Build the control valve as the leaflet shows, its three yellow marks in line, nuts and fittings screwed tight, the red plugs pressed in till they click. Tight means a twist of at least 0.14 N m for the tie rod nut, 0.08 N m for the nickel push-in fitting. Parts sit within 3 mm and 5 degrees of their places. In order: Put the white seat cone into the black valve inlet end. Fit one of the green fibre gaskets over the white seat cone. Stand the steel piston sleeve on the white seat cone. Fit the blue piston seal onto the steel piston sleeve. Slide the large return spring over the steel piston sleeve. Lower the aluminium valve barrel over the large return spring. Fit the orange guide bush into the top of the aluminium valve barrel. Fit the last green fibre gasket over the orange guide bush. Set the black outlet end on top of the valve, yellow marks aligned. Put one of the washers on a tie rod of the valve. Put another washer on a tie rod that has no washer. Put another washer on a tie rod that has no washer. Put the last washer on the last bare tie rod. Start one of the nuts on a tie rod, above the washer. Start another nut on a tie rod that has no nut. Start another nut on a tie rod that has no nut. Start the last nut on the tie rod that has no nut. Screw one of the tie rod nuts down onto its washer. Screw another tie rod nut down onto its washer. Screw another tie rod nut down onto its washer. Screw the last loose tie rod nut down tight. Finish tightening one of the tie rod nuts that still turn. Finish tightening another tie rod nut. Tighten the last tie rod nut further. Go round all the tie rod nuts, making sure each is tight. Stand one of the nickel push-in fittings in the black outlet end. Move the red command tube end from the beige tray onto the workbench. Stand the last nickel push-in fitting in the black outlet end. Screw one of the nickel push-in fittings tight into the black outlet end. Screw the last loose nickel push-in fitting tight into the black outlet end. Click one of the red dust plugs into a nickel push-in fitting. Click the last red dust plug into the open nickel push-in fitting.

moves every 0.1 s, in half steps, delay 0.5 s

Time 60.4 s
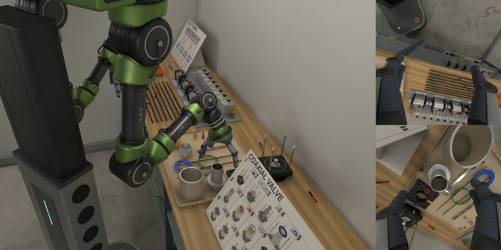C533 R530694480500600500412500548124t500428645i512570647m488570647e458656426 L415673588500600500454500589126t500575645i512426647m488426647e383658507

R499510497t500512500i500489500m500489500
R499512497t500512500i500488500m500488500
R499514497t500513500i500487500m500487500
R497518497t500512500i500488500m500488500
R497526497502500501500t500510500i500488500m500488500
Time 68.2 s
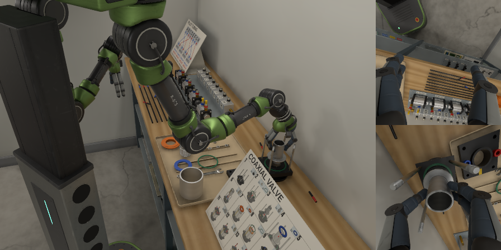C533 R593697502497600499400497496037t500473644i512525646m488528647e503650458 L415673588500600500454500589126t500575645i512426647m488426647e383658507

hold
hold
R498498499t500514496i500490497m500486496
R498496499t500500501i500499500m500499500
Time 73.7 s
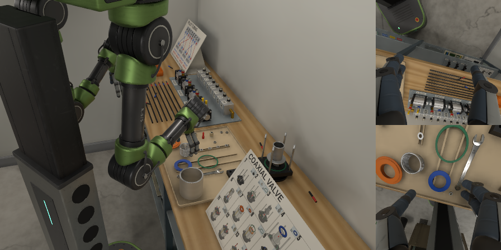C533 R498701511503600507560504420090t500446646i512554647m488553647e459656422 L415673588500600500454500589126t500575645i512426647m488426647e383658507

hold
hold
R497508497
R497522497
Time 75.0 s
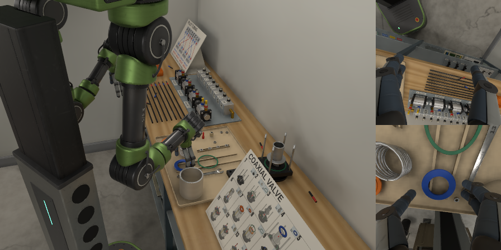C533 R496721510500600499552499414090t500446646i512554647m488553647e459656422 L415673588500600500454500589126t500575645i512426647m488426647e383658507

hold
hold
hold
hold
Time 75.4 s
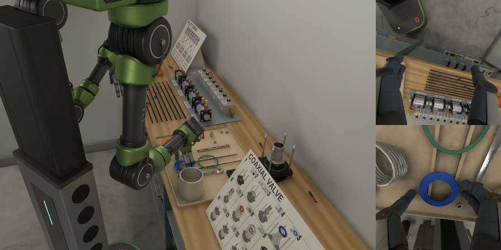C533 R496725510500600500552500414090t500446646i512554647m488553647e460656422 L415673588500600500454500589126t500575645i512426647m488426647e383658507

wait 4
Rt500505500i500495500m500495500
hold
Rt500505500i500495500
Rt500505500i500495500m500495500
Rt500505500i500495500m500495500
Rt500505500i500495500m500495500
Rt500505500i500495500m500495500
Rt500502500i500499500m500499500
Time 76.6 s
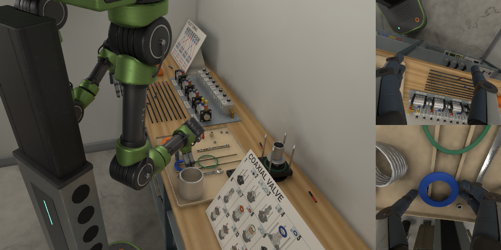C533 R496726510500600500552500414083t500450645i512550647m488549647e460656422 L415673588500600500454500589126t500575645i512426647m488426647e383658507

Rt500506500i500496500m500496500
Rt500510499i500492500m500492500
R501490498t500512499i500491500m500491500
R502472501t500512499i500490500m500490500
R507440505i500489499m500489499
R512400513500502500500
R520368520i500491499
R526344527500504500500
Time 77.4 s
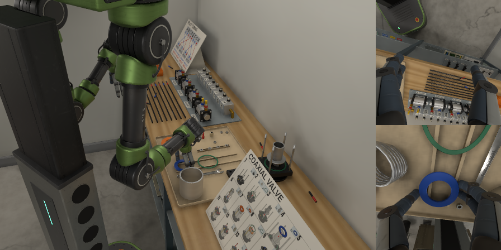C533 R496726510500600500552500414073t500455645i512545647m488545647e460656422 L415673588500600500454500589126t500575645i512426647m488426647e383658507

R531334531500504500500
R534328534500506500500
R534328534
R534328534497506501500
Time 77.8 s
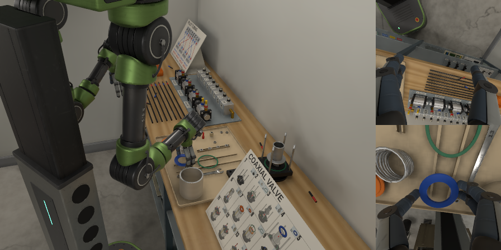C533 R497716511500600501551500414071t500456645i512543646m488545647e460656422 L415673588500600500454500589126t500575645i512426647m488426647e383658507

R544338536497506501500
R560360539498508499500
R587394543500512500500
R614432549500516500500
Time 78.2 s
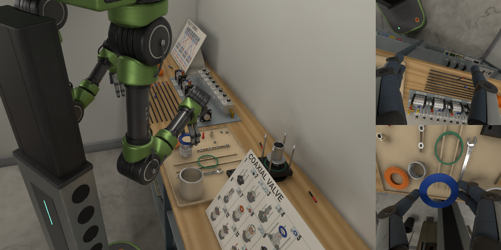C533 R502691516500600501549501413071t500456645i512543646m488545646e463657429 L414673588500600500454500589126t500575645i512426647m488426647e383658507

R639464551500520500500
R655484553500522500500
R662494545501524498500
R664496529501524498500
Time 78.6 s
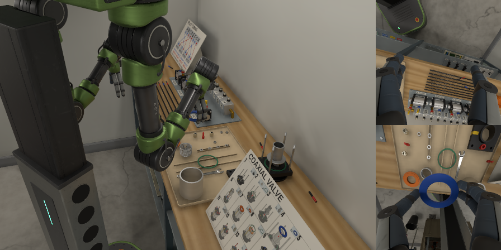C533 R509667522500600501546500411071t500456645i512543646m488545646e474658444 L414673588500600500454500589126t500575645i512426647m488426647e383658507

R662498500501524498500
R659498467501524498500
R658500441501524498500
R656500425501524498500
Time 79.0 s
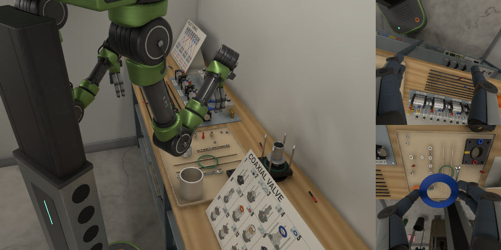C533 R530661530500600500537500407071t500456645i512543646m488545646e487655459 L415673588500600500454500589126t500575645i512426647m488426647e383658507

R650508417501524498500
R639524413501522498500
R621548408499520497500
R600578407499516497500
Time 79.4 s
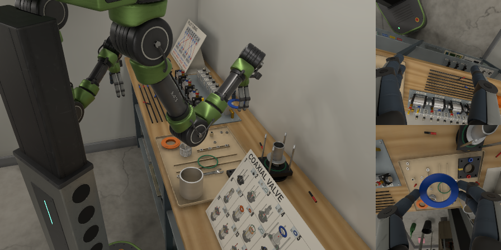C533 R555661531500600500525500403071t500456645i512543646m488545646e501649466 L415673588500600500454500589126t500575645i512426647m488426647e383658507

R578600411499512497500
R556612423501510498500
R539608442
R519594465
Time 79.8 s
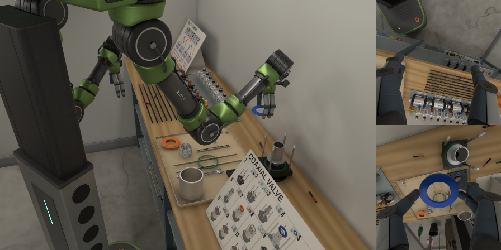C533 R578663519500600501513501401071t500456645i512543646m488545646e512645463 L415673588500600500454500589126t500575645i512426647m488426647e383658507

R509570482
R500546494
R499526497t500512499i500494500
hold
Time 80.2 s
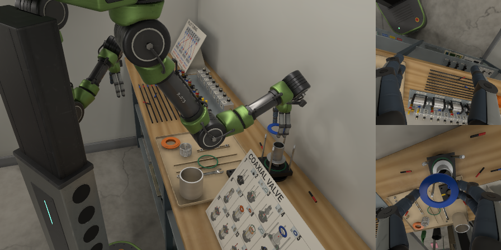C533 R591678506500600500506500400071t500456645i512543646m488545646e515645458 L415673588500600500454500589126t500575645i512426647m488426647e383658507

hold
hold
hold
hold
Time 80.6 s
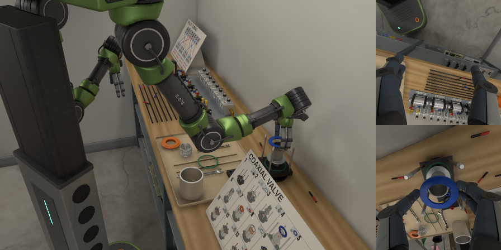C533 R593689502500600501505500400071t500456645i512542646m488545646e514646455 L415673588500600500454500589126t500575645i512426647m488426647e383658507

hold
hold
hold
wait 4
R496498500
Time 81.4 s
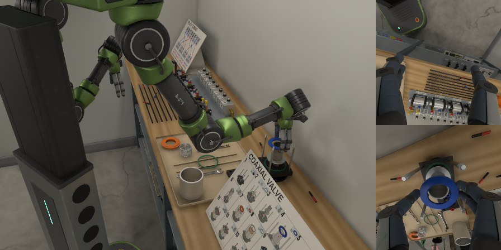C533 R593690502500600500505500400071t500456645i512542646m488545646e513646455 L415673588500600500454500589126t500575645i512426647m488426647e383658507

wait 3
R502498501498500499500
R504500501
R508500503
R506502502498500499500
R504500501
hold
hold
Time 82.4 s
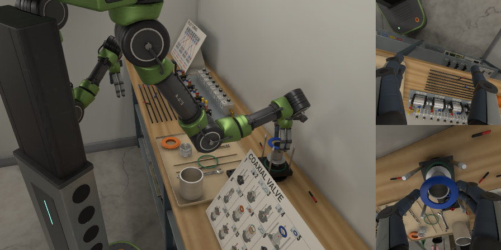C533 R593690503501600500505500400071t500456645i512542646m488545646e513646455 L415673588500600500454500589126t500575645i512426647m488426647e383658507

hold
hold
hold
hold
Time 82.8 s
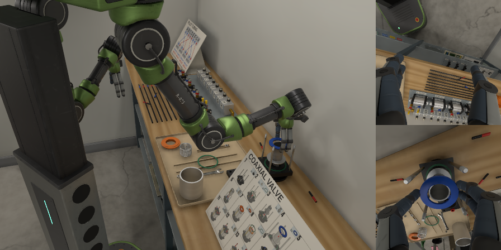C533 R594690503501600499505499400071t500456645i512542646m488545646e514646456 L415673588500600500454500589126t500575645i512426647m488426647e383658507

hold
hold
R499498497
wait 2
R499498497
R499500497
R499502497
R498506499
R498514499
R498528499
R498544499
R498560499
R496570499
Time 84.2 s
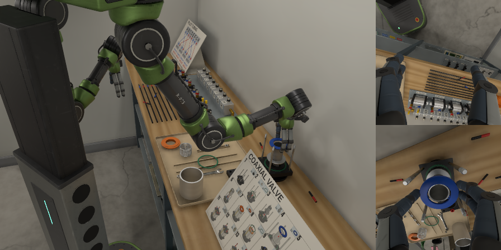C533 R595691503501600499505499400071t500456645i512542646m488545646e515646456 L415673588500600500454500589126t500575645i512426647m488426647e383658507

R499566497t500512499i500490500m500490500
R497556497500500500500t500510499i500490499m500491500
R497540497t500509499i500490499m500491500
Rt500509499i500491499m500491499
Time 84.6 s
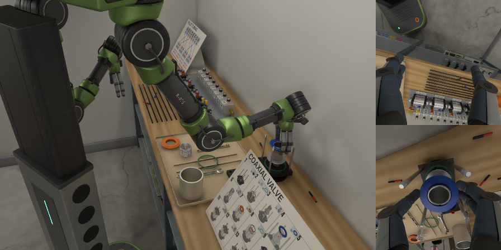C533 R595694503501600499505499400070t500457645i512542646m488546646e514646456 L415673588500600500454500589126t500575645i512426647m488426647e383658507

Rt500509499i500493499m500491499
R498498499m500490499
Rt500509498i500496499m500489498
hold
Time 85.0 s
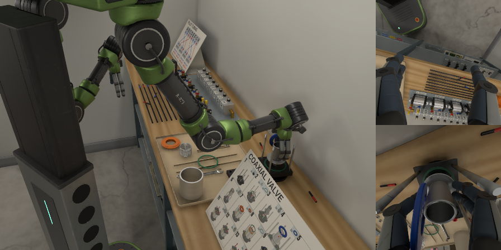C533 R595704503500600499505499400045t500470644i512532646m488532646e514646456 L415673588500600500454500589126t500575645i512426647m488426647e383658507

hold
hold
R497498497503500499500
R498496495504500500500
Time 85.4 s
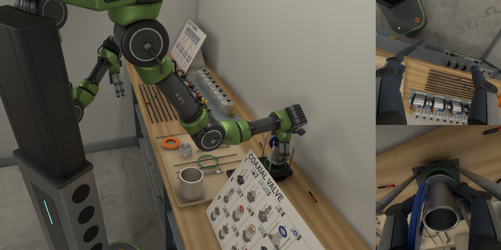C533 R595706503501600499505499400038t500473644i512525645m488531646e515646456 L414673588500600500454500589126t500575645i512426647m488426647e383658507

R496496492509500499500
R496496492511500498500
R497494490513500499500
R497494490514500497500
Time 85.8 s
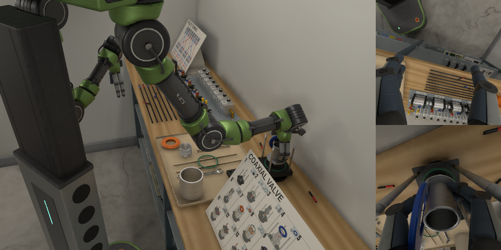C533 R595706503500600499505499400037t500473644i512525645m488531646e514646456 L415673588500600500454500589126t500575645i512426647m488426647e383658507

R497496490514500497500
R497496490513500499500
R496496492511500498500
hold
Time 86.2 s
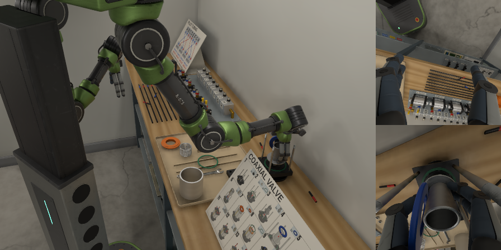C533 R595706503501600502505502400037t500473644i512525645m488531646e514646455 L415673588500600500454500589126t500575645i512426647m488426647e383658507

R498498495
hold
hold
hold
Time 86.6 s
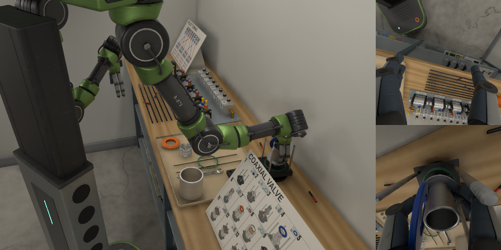C533 R595705502502600509505509401037t500473644i512524645m488531646e512648452 L415673588500600500454500589126t500575645i512426647m488426647e383658507

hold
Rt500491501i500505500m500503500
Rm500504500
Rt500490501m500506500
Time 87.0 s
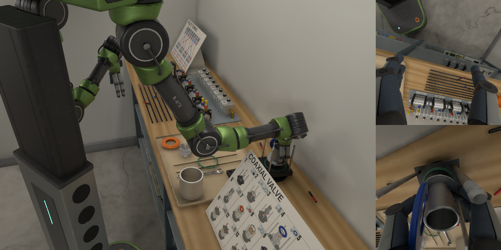C533 R595705501503599513505512401037t500473644i512524645m488531646e511648452 L415673588500600500454500589126t500575645i512426647m488426647e383658507

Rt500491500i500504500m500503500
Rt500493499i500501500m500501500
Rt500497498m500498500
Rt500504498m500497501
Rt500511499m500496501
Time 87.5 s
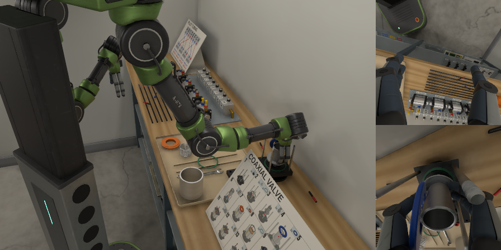C533 R595705501503599512505512401048t500466645i512528645m488533646e511648451 L415673588500600500454500589126t500575645i512426647m488426647e383658507

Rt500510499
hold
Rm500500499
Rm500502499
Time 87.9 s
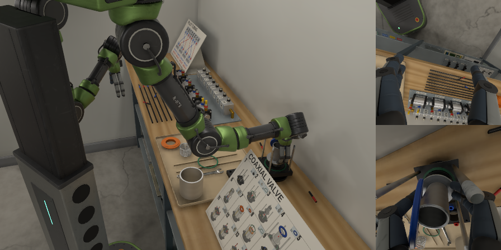C533 R595705501503599512505512401056t500458644i512530645m488533646e511648452 L415673588500600500454500589126t500575645i512426647m488426647e383658507

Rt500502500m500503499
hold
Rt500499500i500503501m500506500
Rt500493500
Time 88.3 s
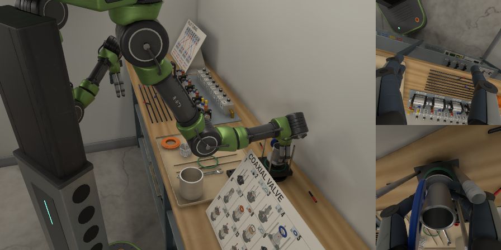C533 R595705501503599512505512401046t500467643i512530645m488530647e511648452 L415673588500600500454500589126t500575645i512426647m488426647e383658507

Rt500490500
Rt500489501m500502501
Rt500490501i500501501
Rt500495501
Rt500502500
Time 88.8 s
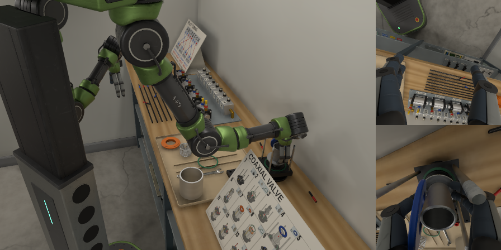C533 R595705501503599512505512401047t500467643i512530645m488534646e511648452 L415673588500600500454500589126t500575645i512426647m488426647e383658507

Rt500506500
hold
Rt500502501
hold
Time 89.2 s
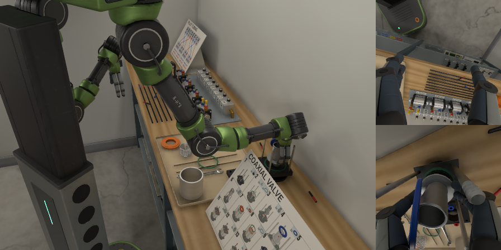C533 R595705501503599512505512401063t500455644i512532646m488538647e511648452 L415673588500600500454500589126t500575645i512426647m488426647e383658507

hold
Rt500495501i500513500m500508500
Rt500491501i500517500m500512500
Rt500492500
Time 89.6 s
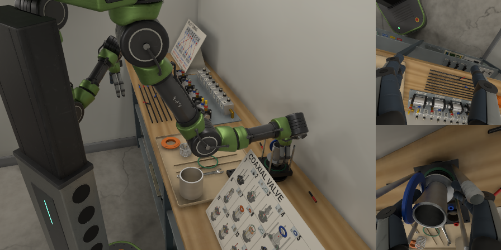C533 R595705501503599512505512401062t500457644i512533647m488538647e511648451 L415673588500600500454500589126t500575645i512426647m488426647e383658507

Ri500508499
hold
hold
hold
hold
